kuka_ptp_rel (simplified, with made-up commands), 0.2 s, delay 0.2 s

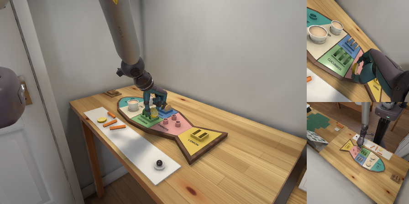R joints 23 57 22 108 11 -17 -38, 563 1 95, 0 -1 -100, 98 19 -1, 25, tips 15 18 124, 15 71 125, 6 44 67, -10 42 60, -21 40 54. Torso joints 873. Base. Camera 165 -492 413, 57 71 -40, 77 -64 -2

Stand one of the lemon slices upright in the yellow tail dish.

PTP_REL {A1 8.22, A2 5.61, A3 5.77, A4 -8.29, A5 -2.32, A6 9.65, A7 -0.69}
GRIP(9.2)
